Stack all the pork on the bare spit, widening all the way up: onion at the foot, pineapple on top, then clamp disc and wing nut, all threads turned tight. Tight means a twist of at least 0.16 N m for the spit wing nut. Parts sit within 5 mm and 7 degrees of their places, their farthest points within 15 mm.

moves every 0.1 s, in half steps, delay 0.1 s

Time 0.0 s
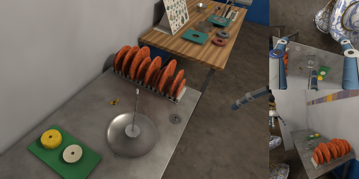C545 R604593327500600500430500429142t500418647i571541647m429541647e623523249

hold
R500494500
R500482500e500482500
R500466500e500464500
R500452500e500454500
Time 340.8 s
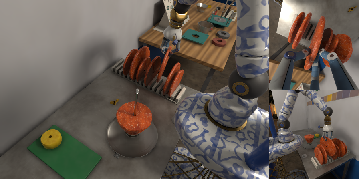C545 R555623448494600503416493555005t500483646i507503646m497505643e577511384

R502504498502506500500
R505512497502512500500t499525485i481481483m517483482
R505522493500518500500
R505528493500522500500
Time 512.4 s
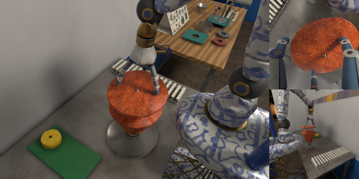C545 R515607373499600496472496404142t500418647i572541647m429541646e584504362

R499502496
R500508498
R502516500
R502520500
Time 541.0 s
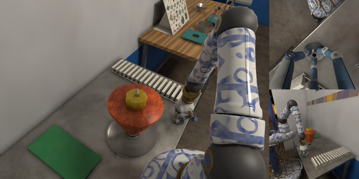C545 R575683385500600500403500524016t500485645i515508646m485508646e570544359

R500450500t500518490i475488484
R498436500
R490424500500498500500
R480414498500494500500
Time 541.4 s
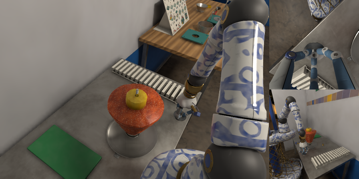C545 R575672385500600500403500524016t500485646i514508646m485508646e569537354

R466406497498490500500
R454402497498488500500
R444400497500484500500
R438400496500482500500
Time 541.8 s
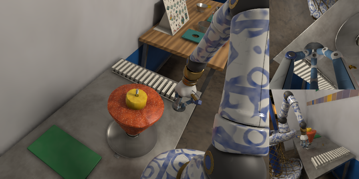C545 R567652385500600500401500517016t500485646i514508646m485508646e564523342

R435400497498484500500
R433400499498484500500
R431402501500484500500
R429402498500482502500
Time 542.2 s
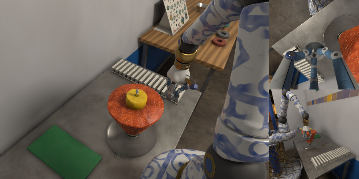C545 R553632384500600500400500505016t500485646i514508646m485508646e558513328

R425404499498480502500
R425408499498480500500
R421412499500478500500
R416416494500478502500
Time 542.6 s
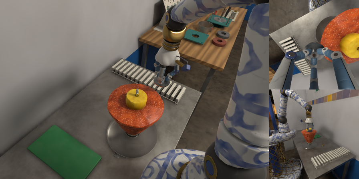C545 R538612384501600500400501491016t500485646i514508646m485508646e554508317

R411424489500476502500
R407438486500474500500
R408460480500472500500
R415482475498472502500
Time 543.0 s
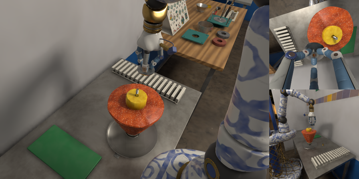C545 R519597381501600500404501473016t500485646i514508646m485508646e551507313

R432502474498476502500
R450514476500480502500
R471516484500488502500
R487510491500494500500
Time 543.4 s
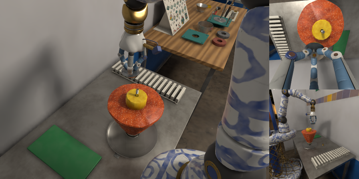C545 R506598376500600500409500458016t500485646i514508646m485508646e548507313

R496506499
hold
hold
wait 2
R508500489
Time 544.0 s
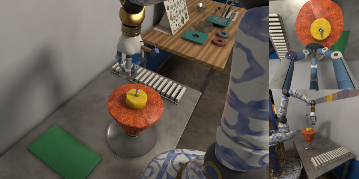C545 R505599376500600500410500456016t500485646i514508646m485508646e547508314

R514504478
R525506464
R532508453500500502500
R534510450
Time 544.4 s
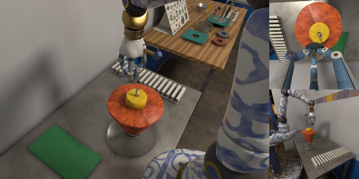C545 R507600372500600500410500456016t500485646i514508646m485508646e549506310

R531512457
R520516471
R509518485i475489484m526486482
R503518496
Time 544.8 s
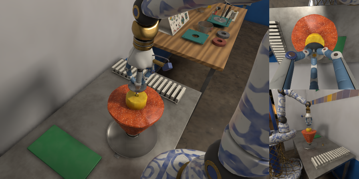C545 R513603363499600500410499456016t500485646i514508646m485508646e552504302

R500514500
R500512500
R500508500
hold
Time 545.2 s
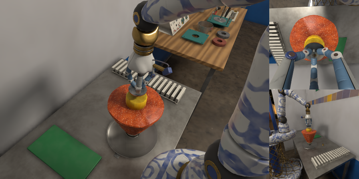C545 R514607362499600499410499456016t500485645i514509646m485508646e551504303

hold
hold
R500504500
R500510500
R500516500
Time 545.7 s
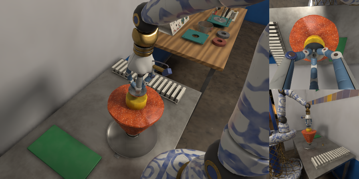C545 R514608363499600499410499456016t500485645i514509646m485508646e551504304

R500520500
R500518500
R500514498
hold
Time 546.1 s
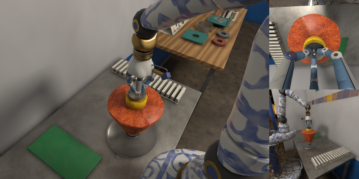C545 R514611363499600499410499456016t500485645i514509646m485508646e551505306

R500502500
hold
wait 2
R500500500
R500506500
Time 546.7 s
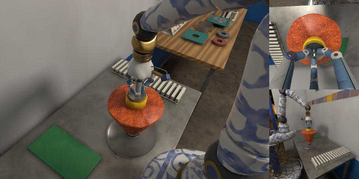C545 R514613363499600499410499456016t500485645i514509646m485508646e550505306

R500510500
R500510500
R500506500
hold
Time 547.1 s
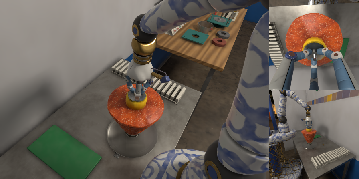C545 R514614363499600499410499456016t500485645i514509646m485508646e550505307

hold
Rt500509496i487493493m515493492
R500498500t500499500i499500500m501500500
Ri501500500m499500500
R500498500t500499500i501501500m499501500
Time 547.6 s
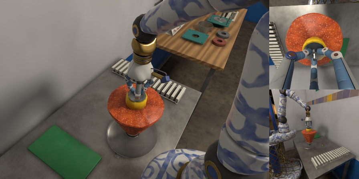C545 R514614362499600499410499456019t500484646i515509646m484509646e550505307

R500498500t500499499i501501499m499501499
Rt500498499i502501499m498501499
R500498500t500491500i507504500m494504500
hold
Rt500493501
hold
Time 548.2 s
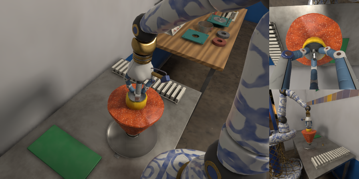C545 R514614362499600499410499456033t500476646i521512646m478512646e550505307

R500498500
R500490500
R500480502
R497464506500502500500
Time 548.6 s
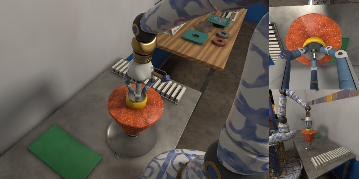C545 R514613362499600499410499456038t500473646i523514646m477513646e550505306

R491450513500506500500
R478444528500516500500
R464450546500526500500
R452466566500534500500
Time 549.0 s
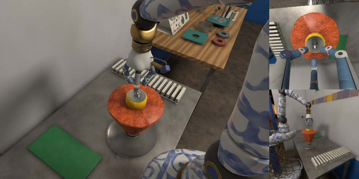C545 R512604365499600500408499461038t500473646i523514646m476513646e551504305

R446486579500542500500
R447508583500546500500
R452528580500548500500
R457548575500550500500
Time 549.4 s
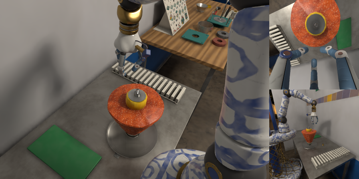C545 R501600381500600499401500489038t500473646i523514646m476513646e544510318

R464564568502550500500
R472578562502550500500
R477588555502552500500
R482598548502552500500
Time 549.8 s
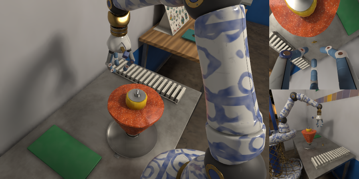C545 R494612395500600499403500524038t500473646i523514646m476513646e535520333

R486606542502550500500
R489610537502550500500
R490614533502548500500
R493618527502548500500
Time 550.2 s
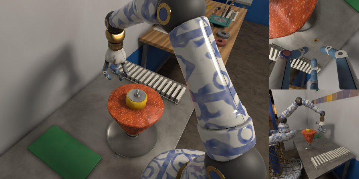C545 R490633405500600499418501558038t500473646i523514646m476514646e526533343

R493616523502546500500
R495610517502544500500
R493602513502542500500
R494582509502534500500
